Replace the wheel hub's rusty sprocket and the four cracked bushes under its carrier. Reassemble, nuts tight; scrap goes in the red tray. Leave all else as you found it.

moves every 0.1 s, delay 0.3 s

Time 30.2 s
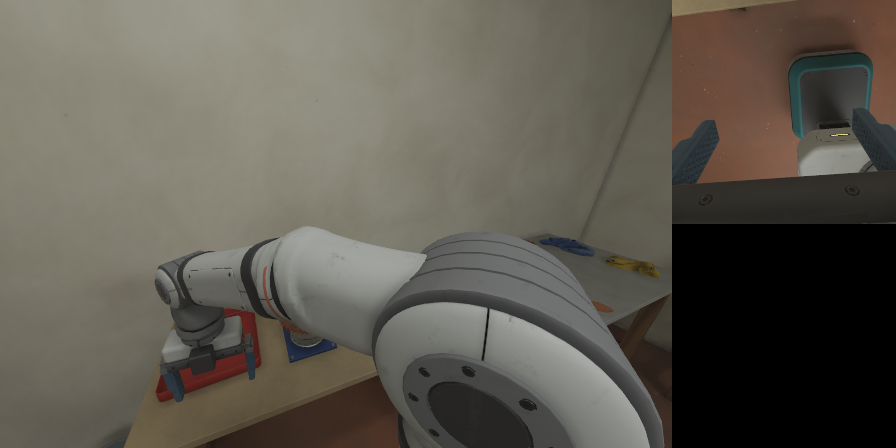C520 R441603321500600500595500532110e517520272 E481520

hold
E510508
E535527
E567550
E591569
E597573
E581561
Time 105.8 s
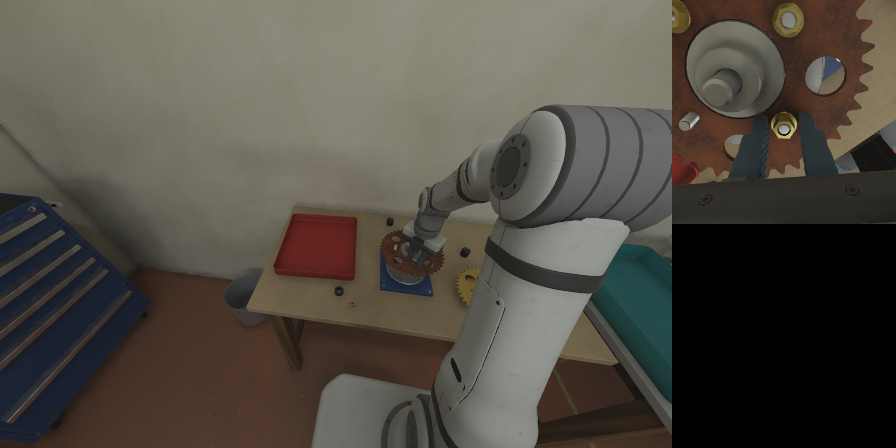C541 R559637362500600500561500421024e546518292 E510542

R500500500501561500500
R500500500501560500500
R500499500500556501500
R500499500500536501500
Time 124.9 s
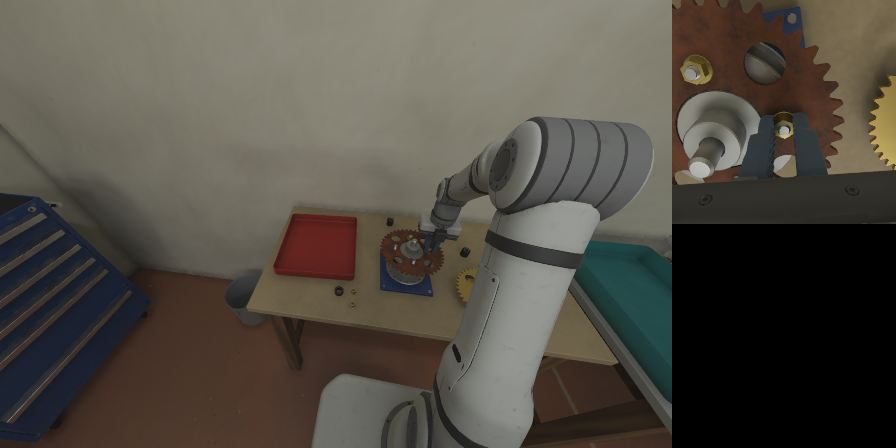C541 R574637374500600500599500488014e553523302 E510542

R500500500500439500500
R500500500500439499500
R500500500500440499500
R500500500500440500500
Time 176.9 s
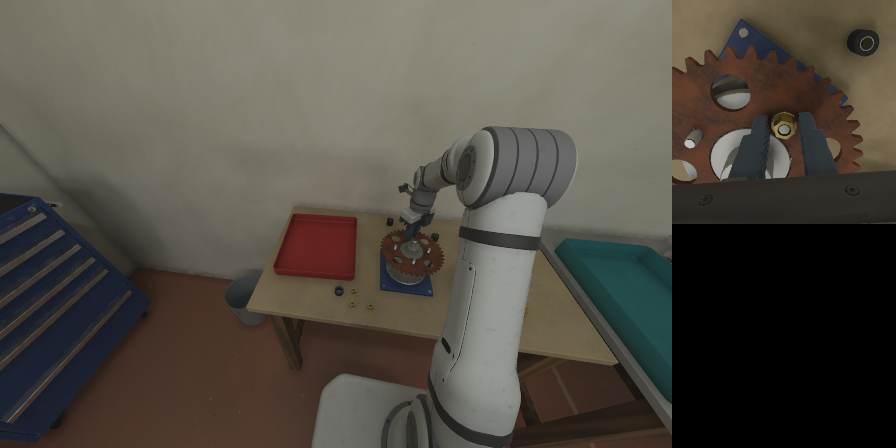C541 R563637389500600500590500543024e549529312 E510542

R500499500500560501500
R501500500500560500500
R500500500500561500500
R500500500500561500500
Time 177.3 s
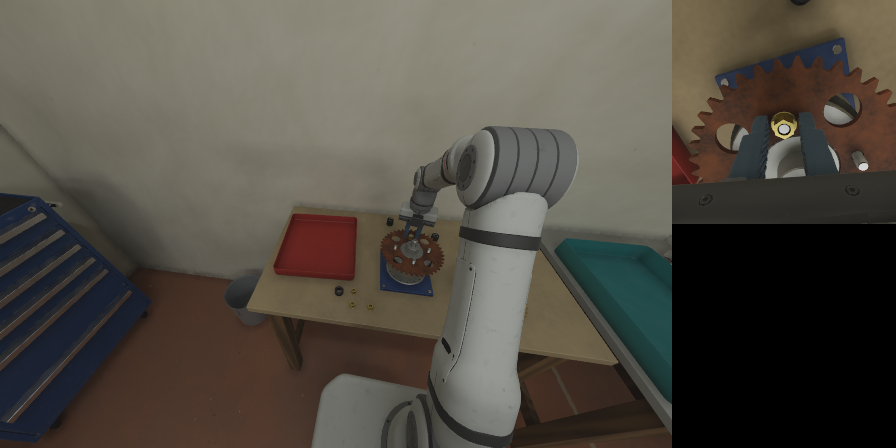C541 R563637389500600500590500456024e549529312 E510542

R500500500500560500500
R500500500501560500500
R500499500501561500500
R500499499500561501500
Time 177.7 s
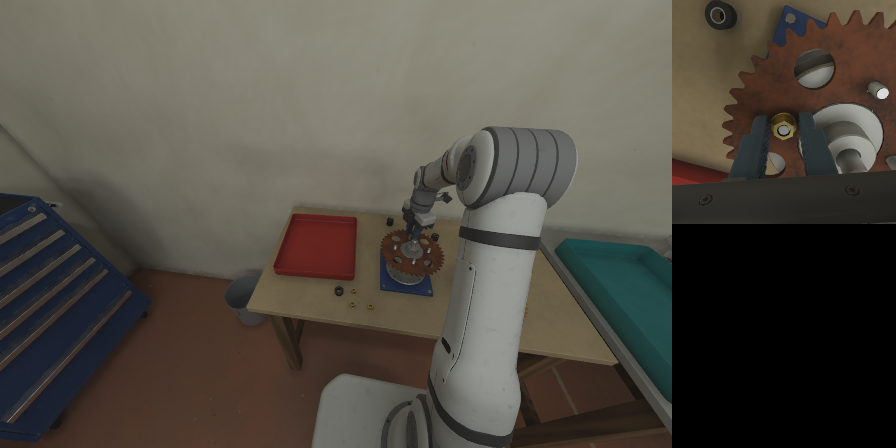C541 R563637389500600499522499402024e549529312 E510542

R500500500500557501500
R500500500500536500500
hold
hold
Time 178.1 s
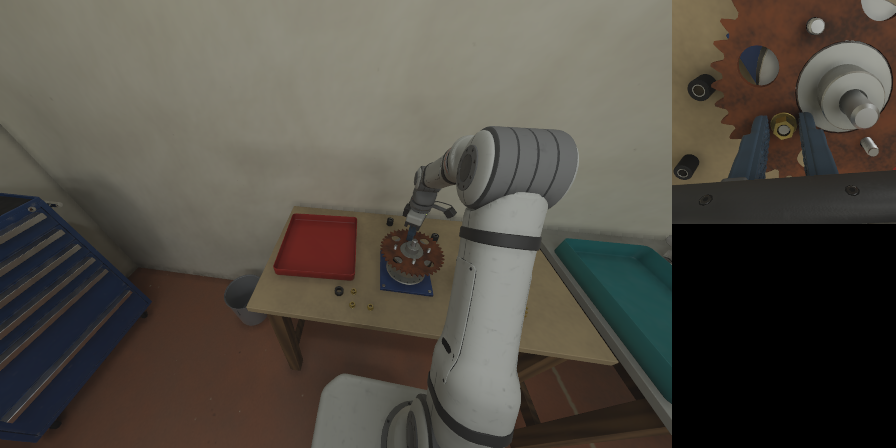C541 R563637389500600500446500416024e549529312 E510542

R500500500500500500500
hold
R500500500500500500476
hold
R500500500500499500500
R500500500500497500500
R500499500500493500500
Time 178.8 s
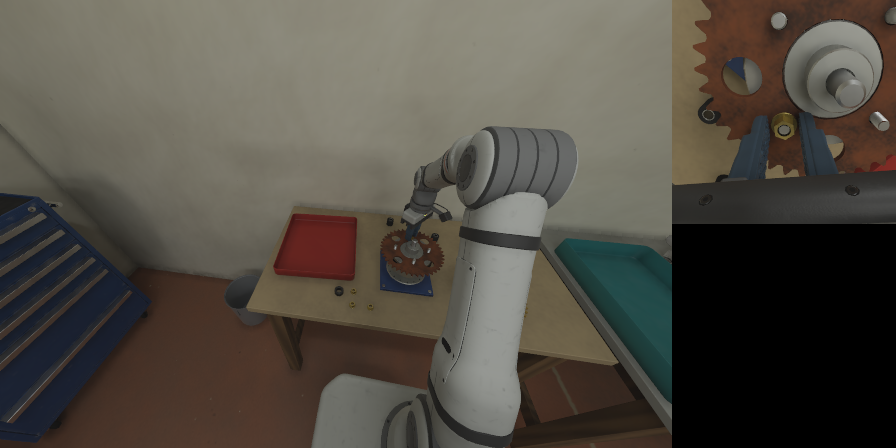C541 R563637389500600500422500437024e549529312 E510542

R500499500500482500500
R500499500500470500500
R500499499500456500500
R500499499500445500500
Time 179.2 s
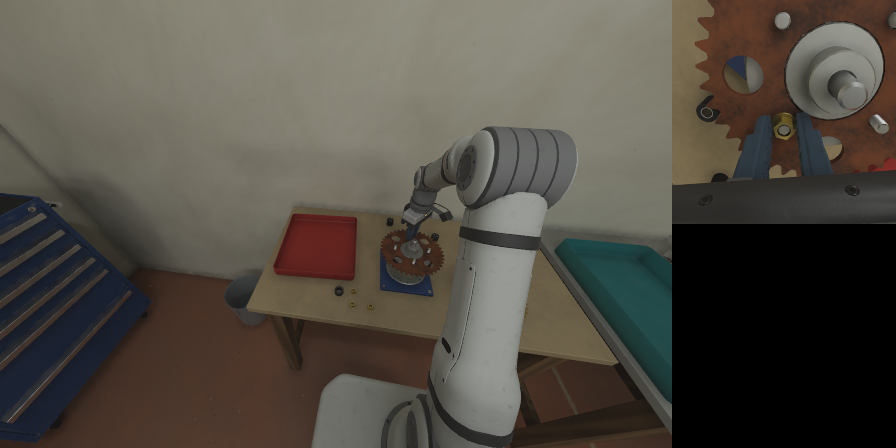C541 R563637389500600500424500434019e549529312 E510542

R500499499500440500500
R500499499500440500500
R500499499500440500500
R500499499500439499500
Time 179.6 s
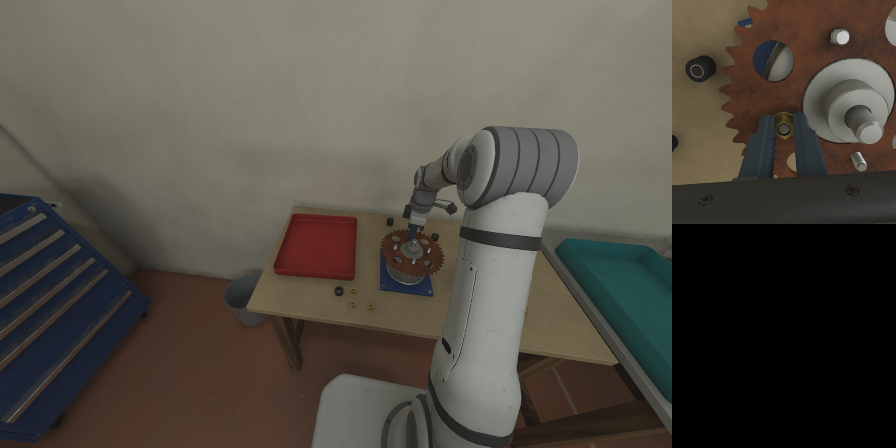C541 R563637389500600500478500403014e549528312 E510542

R500499499500439499500
R500499499500439500500
R500499499499439500500
R500499499500439499500
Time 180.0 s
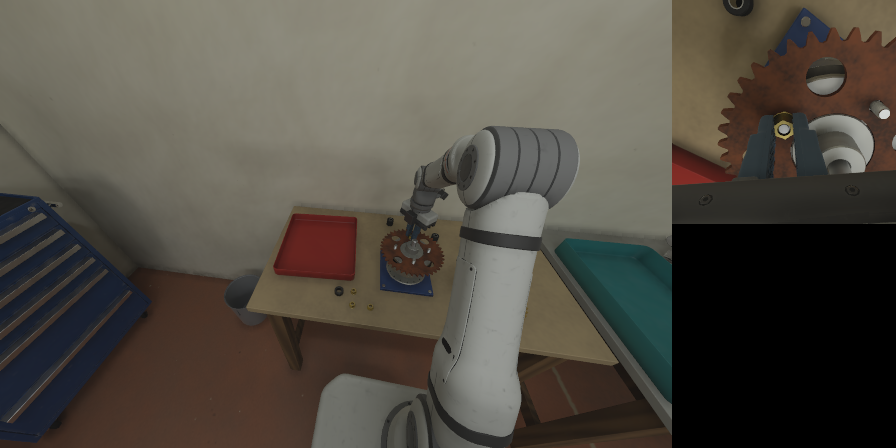C541 R563637389500600500553500415014e549528312 E510542

R500499499500440499500
R500499499500440499500
R500500499499439499500
R500500499499439499500
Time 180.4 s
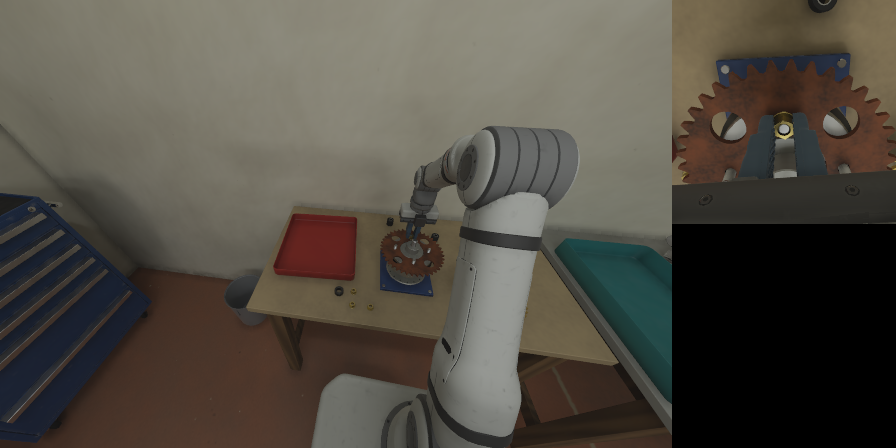C541 R563636389500600500600500500014e549528311 E510542

R500500499500439499500
R500499499500439500500
R500499499500440500500
R500500499500440499500
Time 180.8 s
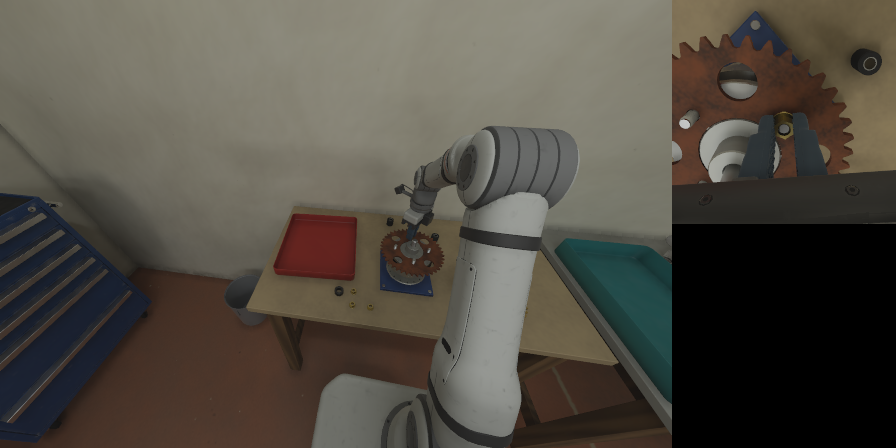C541 R563636390500600500571500570014e549528312 E510542

R500500499500439499500
R500500499500439499500
R500499500500439500500
R500499500499443500500
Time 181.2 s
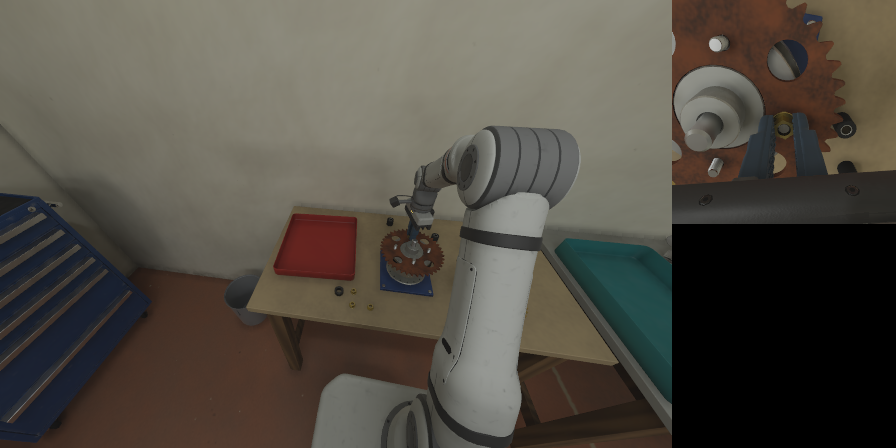C541 R563636389500600500479500598014e549528311 E510542

R500498500500465500500
R500497500500487500500
hold
hold
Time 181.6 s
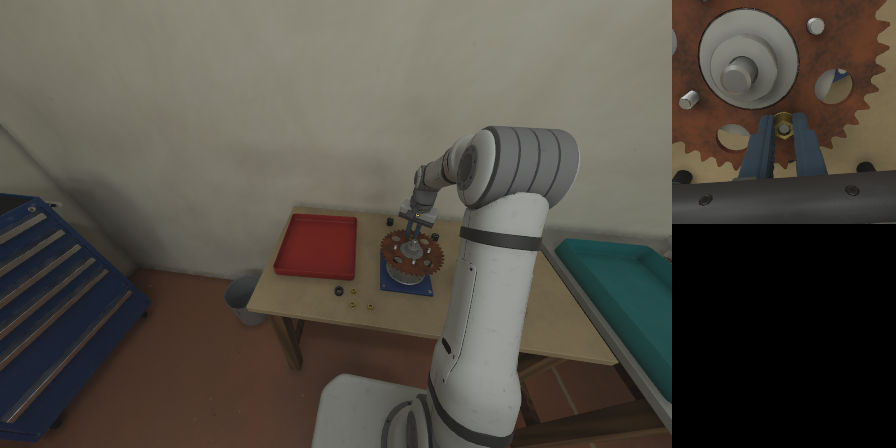C541 R563636389500600500411500546014e549528312 E510542

R500499500
hold
hold
hold
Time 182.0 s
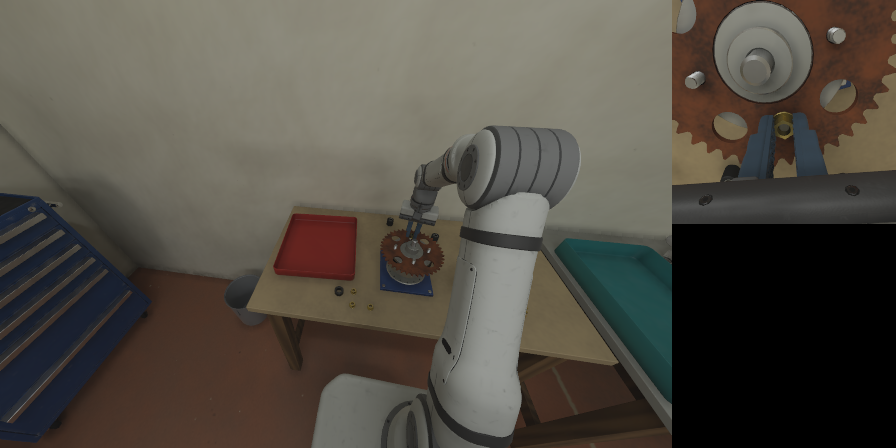C541 R563636389500600500406500535014e549528311 E510542

R500490499500506500500
R501479497500514500500
R504472490501524500500
R507473481500533500500
R512483468500540500500
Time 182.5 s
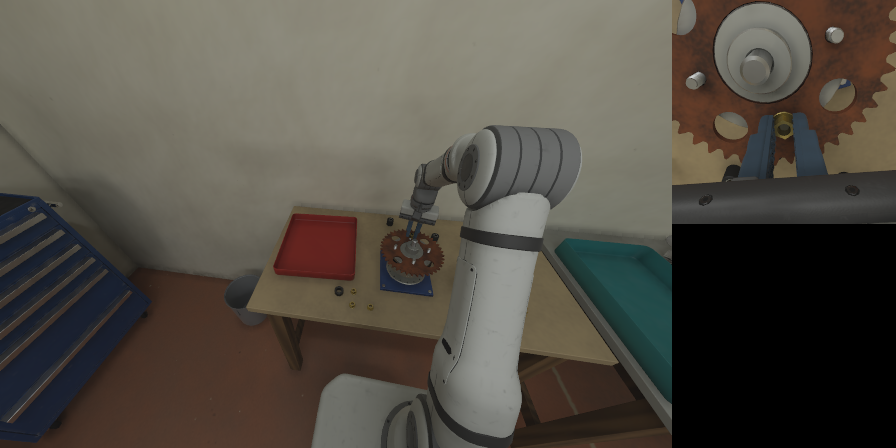C541 R563634389500600500408500538014e549528310 E510542

R515495459500544500500
R517507455500546500500
R517514456499547500500
R516518457499547500500
